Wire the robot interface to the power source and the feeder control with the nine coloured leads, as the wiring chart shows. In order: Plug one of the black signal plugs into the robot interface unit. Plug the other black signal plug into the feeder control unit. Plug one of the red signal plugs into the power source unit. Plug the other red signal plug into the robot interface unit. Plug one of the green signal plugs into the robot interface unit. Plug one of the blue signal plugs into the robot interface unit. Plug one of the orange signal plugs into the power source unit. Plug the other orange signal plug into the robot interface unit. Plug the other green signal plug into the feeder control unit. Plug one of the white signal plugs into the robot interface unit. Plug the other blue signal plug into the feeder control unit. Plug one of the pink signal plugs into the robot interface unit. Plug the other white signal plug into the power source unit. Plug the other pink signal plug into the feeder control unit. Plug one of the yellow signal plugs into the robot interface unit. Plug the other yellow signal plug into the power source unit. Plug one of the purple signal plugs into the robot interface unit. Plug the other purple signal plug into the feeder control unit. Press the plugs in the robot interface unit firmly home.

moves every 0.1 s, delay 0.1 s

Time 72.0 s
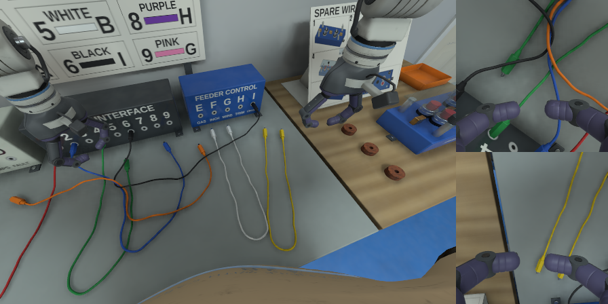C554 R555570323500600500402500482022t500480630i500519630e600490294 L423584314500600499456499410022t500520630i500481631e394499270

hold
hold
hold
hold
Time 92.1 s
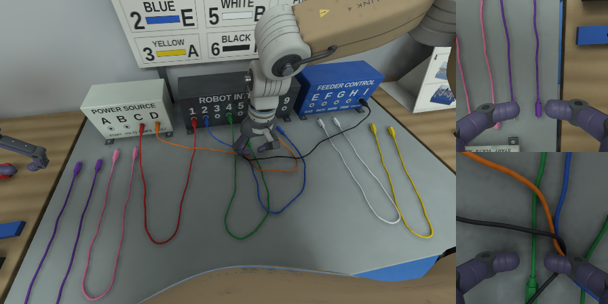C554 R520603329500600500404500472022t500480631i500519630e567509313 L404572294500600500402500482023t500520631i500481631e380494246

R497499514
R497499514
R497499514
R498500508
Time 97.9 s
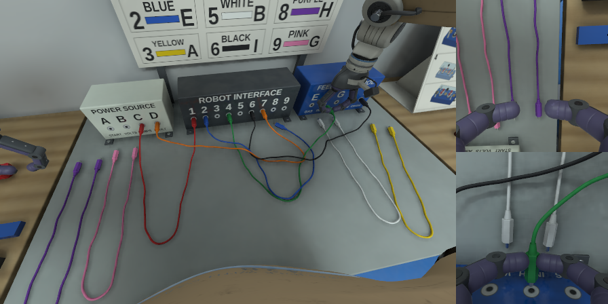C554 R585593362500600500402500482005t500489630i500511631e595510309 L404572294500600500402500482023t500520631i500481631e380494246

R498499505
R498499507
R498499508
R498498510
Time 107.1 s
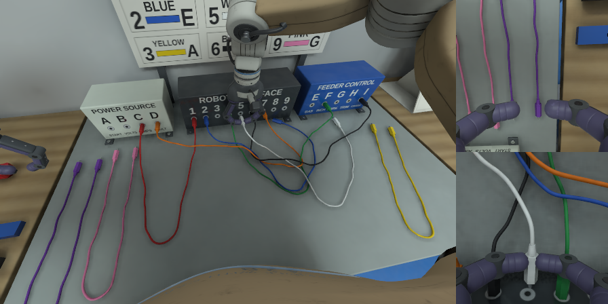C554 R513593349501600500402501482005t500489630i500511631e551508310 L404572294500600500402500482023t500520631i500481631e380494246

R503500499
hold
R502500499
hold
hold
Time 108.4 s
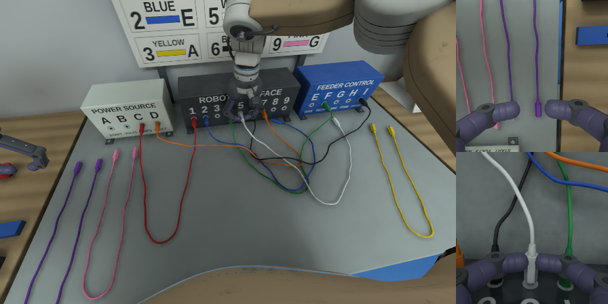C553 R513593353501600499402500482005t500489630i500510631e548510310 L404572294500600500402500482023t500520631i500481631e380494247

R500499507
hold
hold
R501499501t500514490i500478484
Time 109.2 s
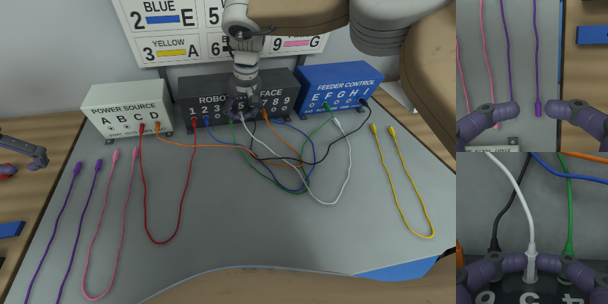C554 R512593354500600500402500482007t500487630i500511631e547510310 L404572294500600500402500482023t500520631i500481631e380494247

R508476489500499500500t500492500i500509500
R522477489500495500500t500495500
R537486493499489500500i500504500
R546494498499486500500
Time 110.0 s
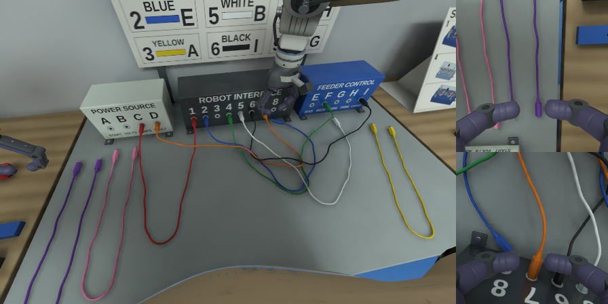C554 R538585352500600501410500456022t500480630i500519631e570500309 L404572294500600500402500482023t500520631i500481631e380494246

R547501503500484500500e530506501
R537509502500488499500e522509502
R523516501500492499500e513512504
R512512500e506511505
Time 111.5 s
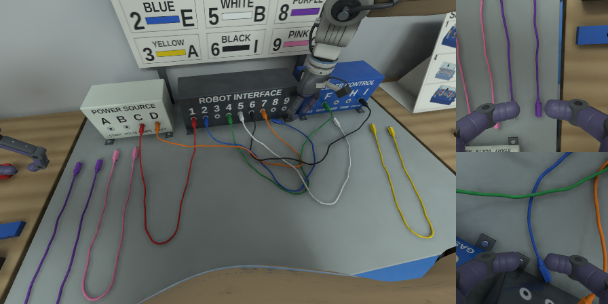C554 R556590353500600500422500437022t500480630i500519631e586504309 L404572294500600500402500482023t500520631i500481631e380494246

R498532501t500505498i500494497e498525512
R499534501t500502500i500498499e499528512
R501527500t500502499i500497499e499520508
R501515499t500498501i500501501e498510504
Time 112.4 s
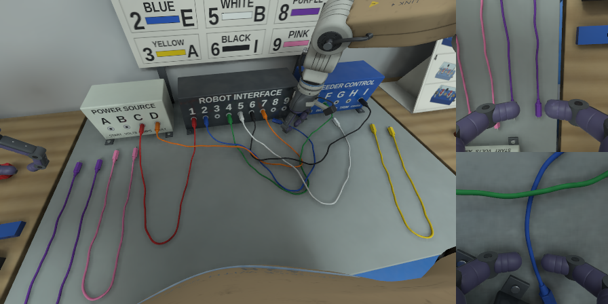C554 R555604354500600500422500437017t500482630i500516630e586513313 L404572294500600500402500482023t500520631i500481631e380494246

Rt500505500i500495500
Rt500503500i500495500
Rt500503500i500495500
Rt500503500i500495500
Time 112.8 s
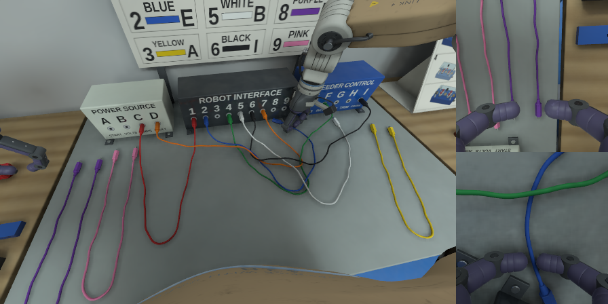C554 R555604354500600500422500437007t500488630i500511631e586513313 L404572294500600500402500482023t500520631i500481631e380494246

Rt500503500i500495500
Rt500504500i500495500
Rt500504500i500494500
Rt500505499i500494499
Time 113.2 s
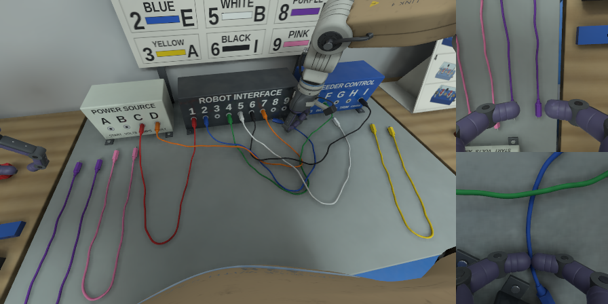C554 R555604354500600500422500437000t500491631i500507631e586513313 L404572294500600500402500482023t500520631i500481631e380494246

Rt500504497i500493496
Rt500512492i500482487
Rt500518486i500473477
Rt500519485i500471475
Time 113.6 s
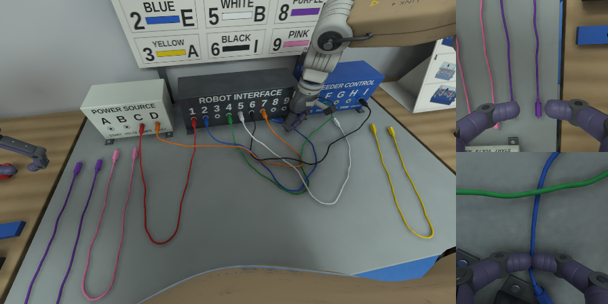C554 R555604354500600500422500437000t500492631i500506632e586513313 L404572294500600500402500482023t500520631i500481631e380494246

R501499498500501500500
R503499493500505500500
R505498487500509500500
R505498484500513500500
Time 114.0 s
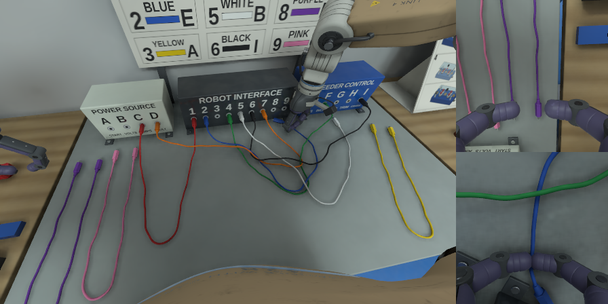C554 R556604353500600500420500440000t500492631i500506631e587513313 L404572294500600500402500482023t500520631i500481631e380494246

R505498484500515500500
R506498485500516500500
R505498486500515500500
R503498490500510500500
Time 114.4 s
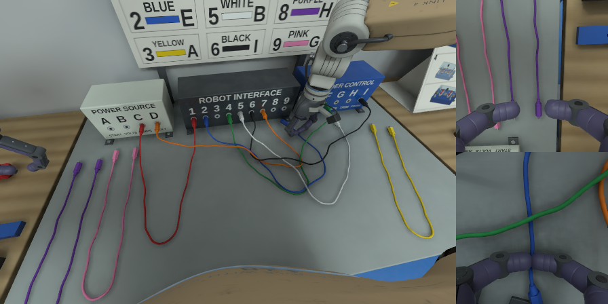C554 R558603347500600500410500457000t500492631i500506632e593513311 L404572294500600500402500482023t500520631i500481631e380494246

hold
hold
hold
Ri500472476
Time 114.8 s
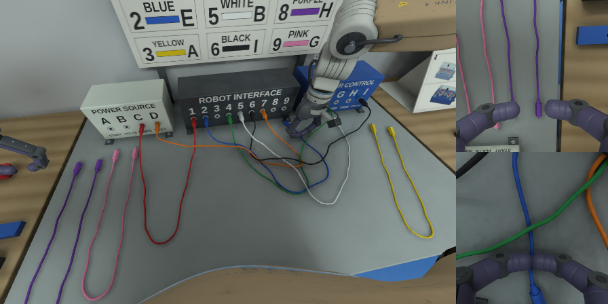C554 R558603345500600500406500465000t500492631i500506632e595513311 L404572294500600500402500482023t500520631i500481631e380494246

Rt500513488i500479482
Rt500502495i500495493
Rt500492499i500509499
Rt500491500i500512500
Rt500490501i500513501
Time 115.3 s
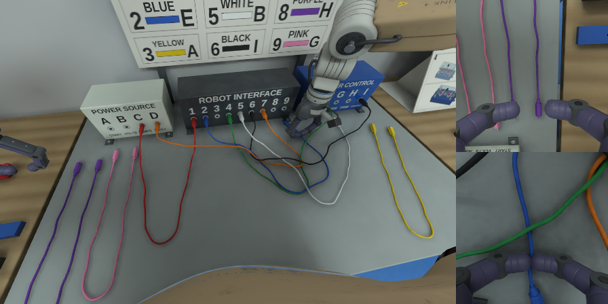C554 R558603345500600500406500465000t500490629i500507629e595513311 L404572294500600500402500482023t500520631i500481631e380494246

Rt500496501i500506501
hold
Rt500501500i500499500
hold
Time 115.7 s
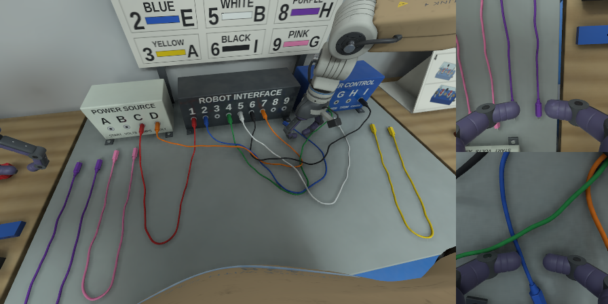C554 R558603345500600500406500465019t500482630i500518631e595513311 L404572294500600500402500482023t500520631i500481631e380494246

hold
hold
R498499506500494500500t500499500i500501500
R495500512500487500500
R493500515500484500500
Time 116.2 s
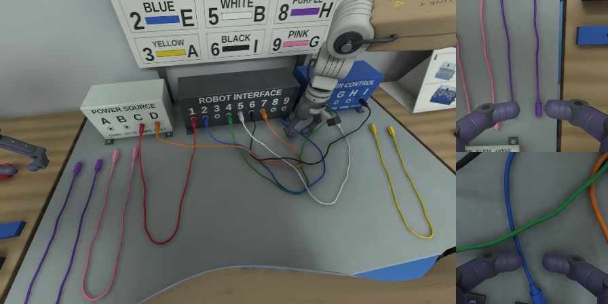C554 R558603347500600500408500460019t500482630i500518631e594513311 L404572294500600500402500482023t500520631i500481631e380494246

R492499516500484500500
R490499515500489500500
R489500513501493500500
R493500507
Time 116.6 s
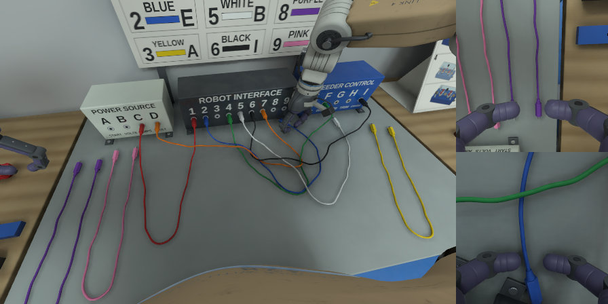C554 R554604354500600499418500443020t500481630i500518631e586514313 L404572294500600500402500482023t500520631i500481631e380494246

hold
hold
hold
hold
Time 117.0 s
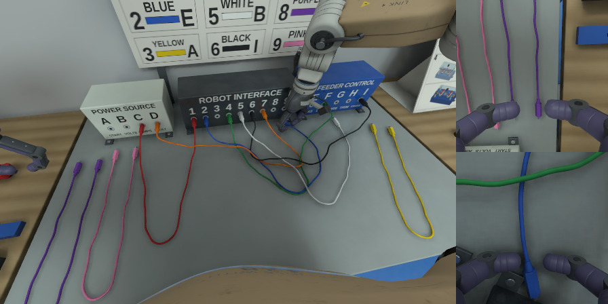C554 R552604355500600500419500441020t500481630i500518631e584514314 L404572294500600500402500482023t500520631i500481631e380494246

R502498500t500505500i500495500
R504498499
R509498493500498500500t500505500i500495500
R513498486500496500500t500503500i500495500
R515498483500495500500t500503500i500495500
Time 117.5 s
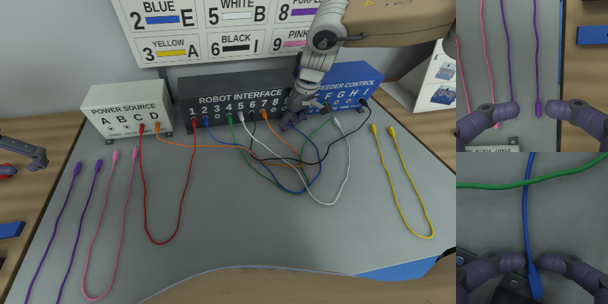C554 R554604354500600500419500441011t500486630i500514631e586514314 L404572294500600500402500482023t500520631i500481631e380494246

R514498484500495500500t500503500i500495500
R509498490t500503500i500495500
Rt500504500i500495500
R500499499499500500500t500504500i500495500
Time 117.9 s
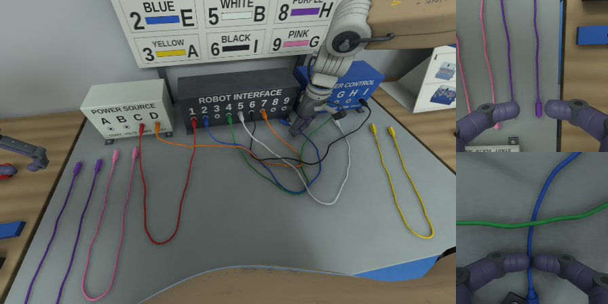C554 R559603349500600501423501436002t500490630i500508631e593513311 L404572294500600500402500482023t500520631i500481631e379494246

R500499499t500504500i500495500
Rt500504499i500494499
Rt500495499i500506498
Rt500485499i500517497
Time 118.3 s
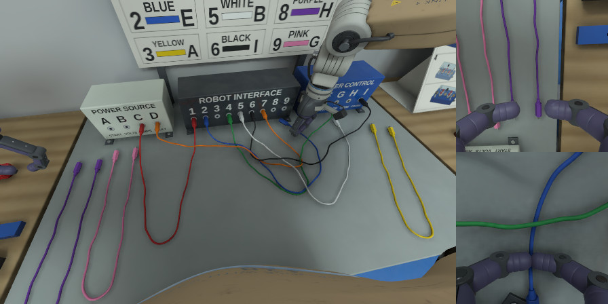C554 R559603349500600500423500436000t500492631i500506633e593513311 L404572294500600500402500482023t500520631i500481631e380494246

Rt500484499i500519497
Rt500492500i500511500
Rt500499500i500502501
Rt500502500
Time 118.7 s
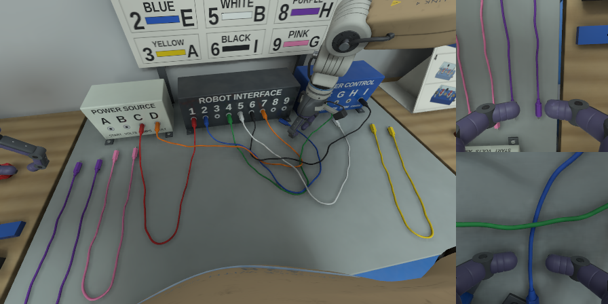C554 R559603349500600500423500436027t500477630i500522629e593513311 L404572294500600500402500482023t500520631i500481631e380494246

hold
hold
hold
R497500505t500501499i500497499
R494501510t500506497i500490496
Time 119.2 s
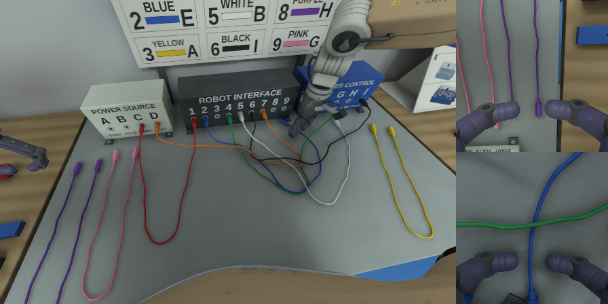C554 R559603349500600500423500436024t500479630i500520630e593513311 L404572294500600500402500482023t500520631i500481631e380494246

R494500507t500501499i500497499
R498499502t500506498i500490496
Rt500499501i500499501
Rt500504499i500494498
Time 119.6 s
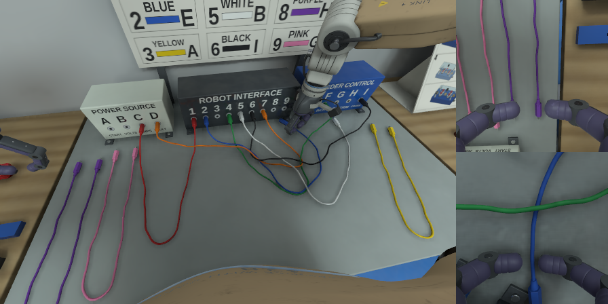C554 R557604352500600500423500436011t500484628i500512628e589513313 L404572294500600500402500482023t500520631i500481631e380494246

Rt500502502i500499503
Rt500504502i500498503
Rt500503502i500498503
Rt500504501i500496501
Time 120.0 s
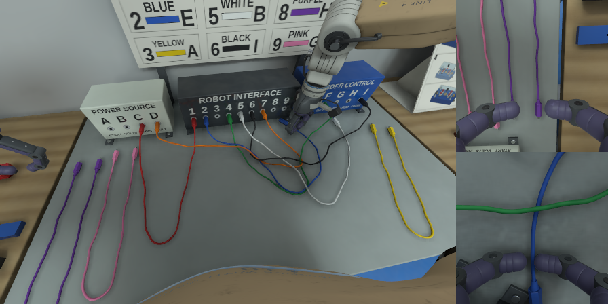C554 R557604352500600500423500436006t500487630i500510630e589513313 L404572294500600500402500482023t500520631i500481631e380494246

Rt500505500i500495500
Rt500505500i500495500
Rt500505500i500494500
Rt500505499i500494499
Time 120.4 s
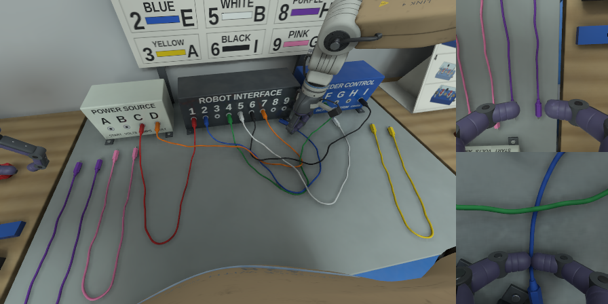C554 R557604352500600500423500436000t500491631i500507632e590513313 L404572294500600500402500482023t500520631i500481631e380494246

Rt500505496i500492495
Rt500512490i500481486
Rt500518485i500473477
Rt500519484i500472475
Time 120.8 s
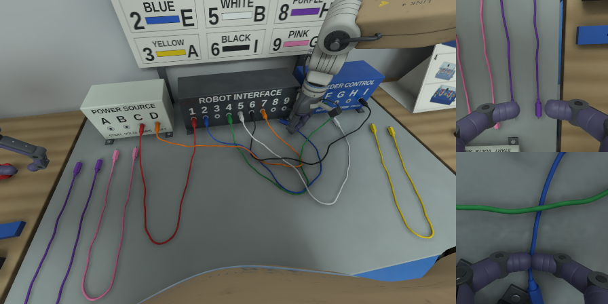C554 R557604352500600500423500436000t500492631i500505631e589513313 L404572294500600500402500482023t500520631i500481631e380494246

R501499498i500472476
R506499492
R512498486t500519485e514496494
R515497483e518495492
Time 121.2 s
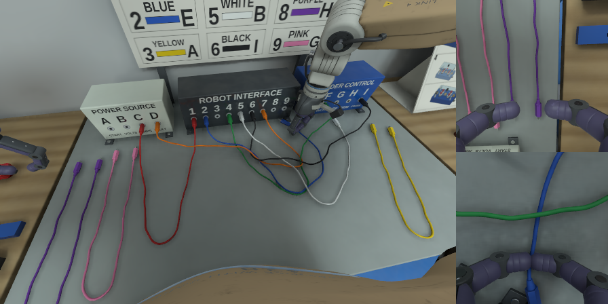C554 R559604350501600500423500436000t500492631i500505631e591513312 L404572294500600500402500482023t500520631i500481631e380494246

R514498484e516497493
R509498490
hold
hold
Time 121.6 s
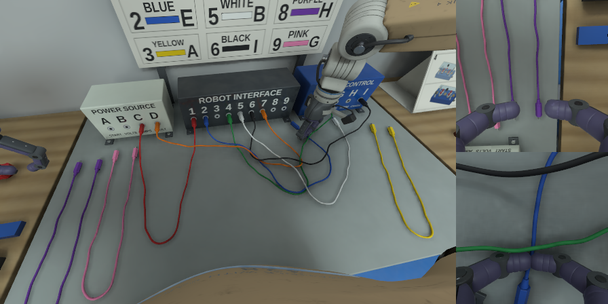C554 R563603345500600500423500436000t500492631i500505631e598512309 L404572294500600500402500482023t500520631i500481631e379494246

hold
hold
Rt500517486i500475479
Rt500507492i500488489
Rt500493498i500506497
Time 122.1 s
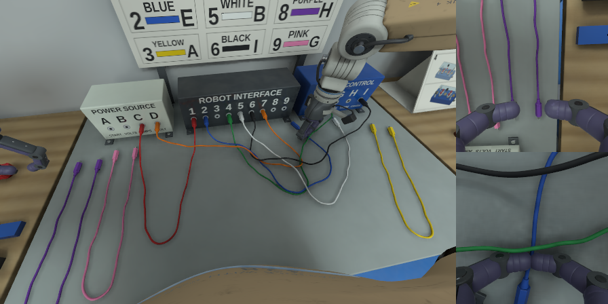C554 R563603345500600500423500436000t500492631i500505631e598512309 L404572294500600500402500482023t500520631i500481631e380494246

Rt500487501i500515500
Rt500487501i500517501
Rt500492501i500512502
Rt500498500i500504501
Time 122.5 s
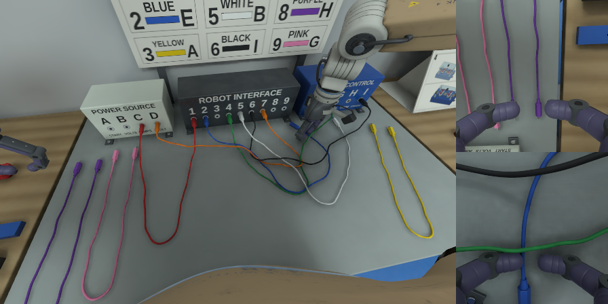C554 R563603345500600500423500436019t500481630i500516630e598512309 L404572294500600500402500482023t500520631i500481631e380494246

Rt500501500
hold
hold
hold
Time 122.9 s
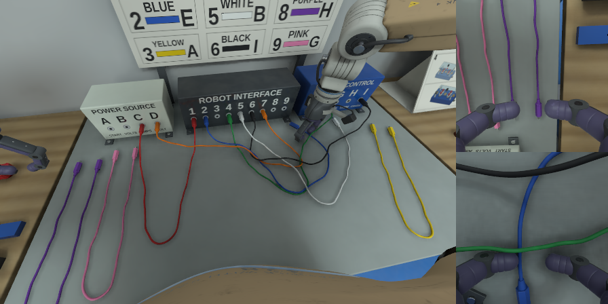C554 R563603345500600500423500436024t500479630i500520631e598512309 L404572294500600500402500482023t500520631i500481631e380494246

R497499510500495500500
R493499520500491500500
R489500522500491500500
R487500517501494500500
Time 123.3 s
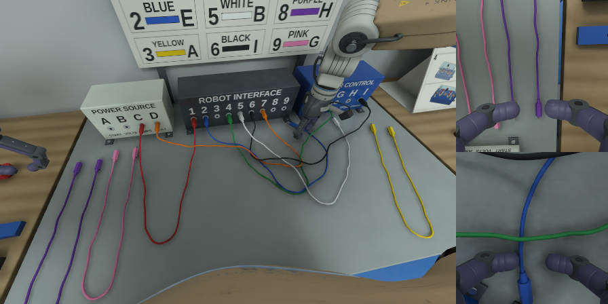C554 R562604350500600499428500431024t500479630i500520631e594512311 L404572294500600500402500482023t500520631i500481631e379494246

R491499509
hold
hold
hold
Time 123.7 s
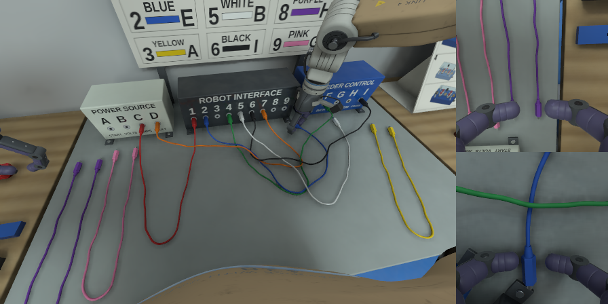C554 R558604354501600500431500427024t500479630i500520631e588513313 L404572294500600500402500482023t500520631i500481631e380494246

R500499499t500505500i500495500
hold
Ri500495500
Rt500503500i500495500
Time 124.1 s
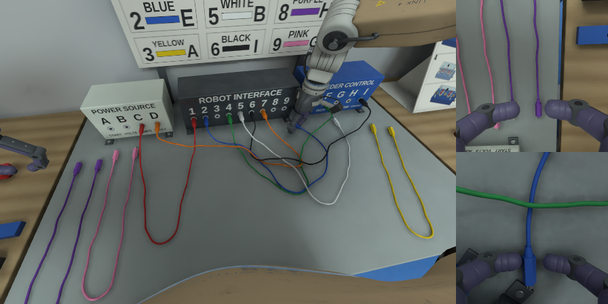C554 R558604354500600500431500427017t500483630i500517631e588513313 L404572294500600500402500482023t500520631i500481631e380494246

Rt500503500i500495500
Rt500503500i500495500
Rt500501498i500495497
Rt500508494i500485490
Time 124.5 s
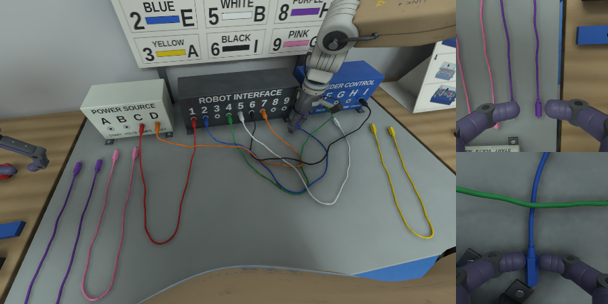C554 R558604354500600500431500427010t500486631i500513631e588513313 L404572294500600500402500482023t500520631i500481631e380494246

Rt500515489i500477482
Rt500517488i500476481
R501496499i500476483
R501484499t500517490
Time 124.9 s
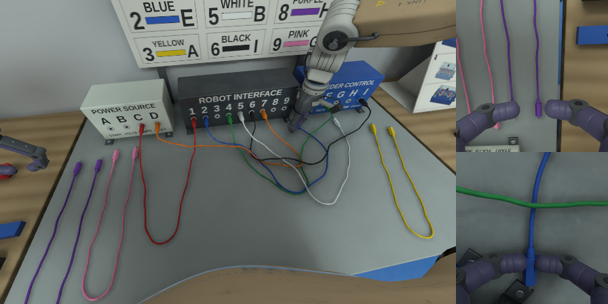C554 R558604354500600500431500427006t500487628i500510629e588513313 L404572294500600500402500482023t500520631i500481631e380494246

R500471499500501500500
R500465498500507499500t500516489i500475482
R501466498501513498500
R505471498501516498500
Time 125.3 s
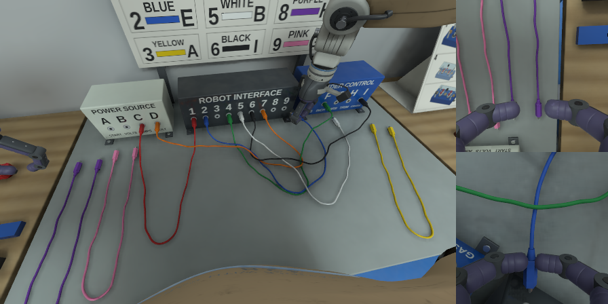C554 R558593354501600501427501432005t500488629i500510630e588508311 L404572294500600500402500482023t500520631i500481631e380494246

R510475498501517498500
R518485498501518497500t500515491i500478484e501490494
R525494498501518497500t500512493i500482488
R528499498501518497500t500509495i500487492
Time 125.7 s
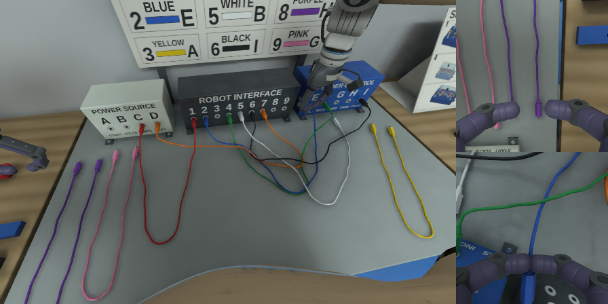C554 R564585354505600502412505452000t500491628i500505628e589503308 L404572294500600500402500482023t500520631i500481631e380494246

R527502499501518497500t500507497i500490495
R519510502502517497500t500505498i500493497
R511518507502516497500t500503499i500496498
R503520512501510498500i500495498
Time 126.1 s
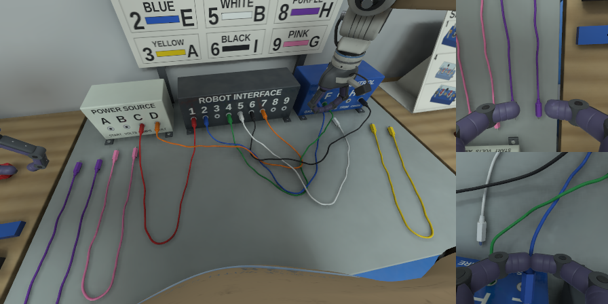C554 R573588355509600502403509476000t500491630i500505630e593504307 L404572294500600500402500482023t500520631i500481631e379494246

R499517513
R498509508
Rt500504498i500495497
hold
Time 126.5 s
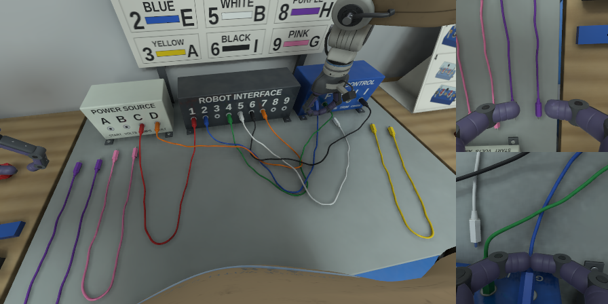C554 R573594359511599501402511482000t500491630i500505631e589509311 L404572294500600500402500482023t500520631i500481631e380494246

hold
R495500492498497501500
R490501484495494501500
R488503481491491501500
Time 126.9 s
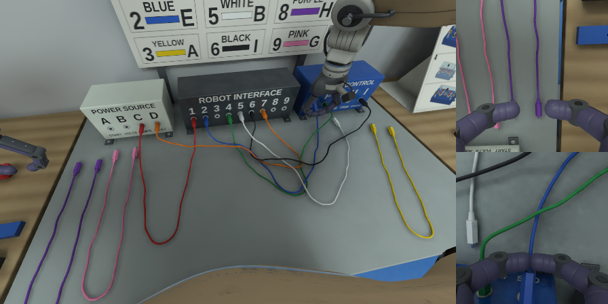C554 R572594358510600500403510479000t500491631i500505631e589509311 L404572294500600500402500482023t500520631i500481631e380494246

R488506482489489500500
R488510484488488500500
R489514487488488501500
R492517491490490501500
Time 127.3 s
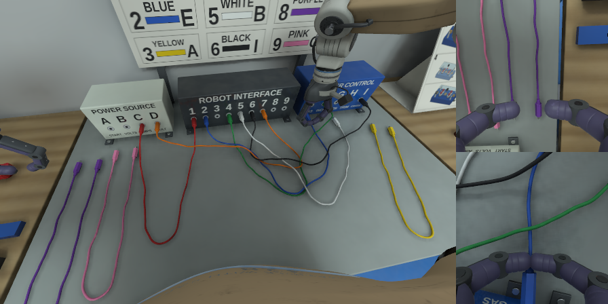C554 R567598351511598486407505463000t500491631i500505631e583511313 L404572294500600500402500482023t500520631i500481631e380494246

R496516494493492501500
R498510496496495500500
hold
R500500498500500500500
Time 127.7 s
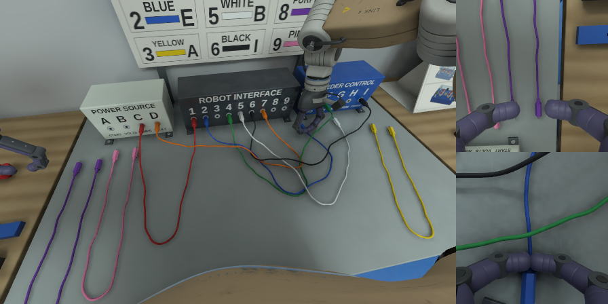C554 R565603349512597478411500454000t500491630i500505631e576516316 L404572294500600500402500482023t500520631i500481631e380494246

hold
hold
Rt500500498i500500498
Rt500493500i500508499
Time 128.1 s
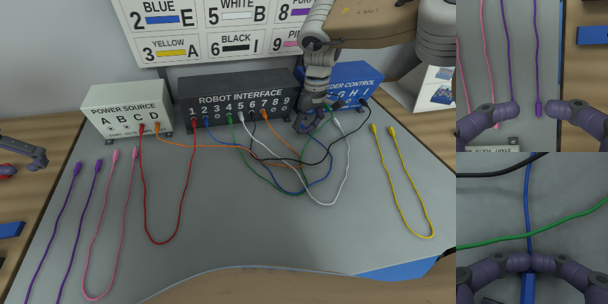C554 R565603349512597478411500454000t500491630i500505630e575516316 L404572294500600500402500482023t500520631i500481631e380494246

Rt500489500i500514500
Rt500489501i500514501
Ri500509501
Rt500498500
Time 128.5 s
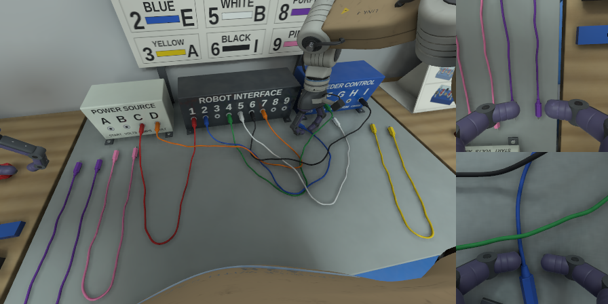C554 R565603349512597478411500454021t500480630i500518630e576516316 L404572294500600500402500482023t500520631i500481631e380494246

hold
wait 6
R501499497
hold
hold
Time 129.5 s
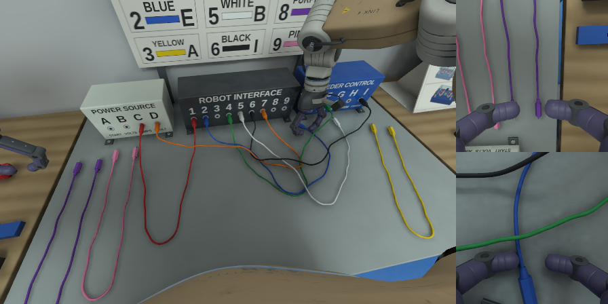C554 R565603348512597478411500454024t500479630i500520630e576516316 L404572294500600500402500482023t500520631i500481631e380494246

R501499499
hold
Rt500499500i500502500
R504499501503496502500
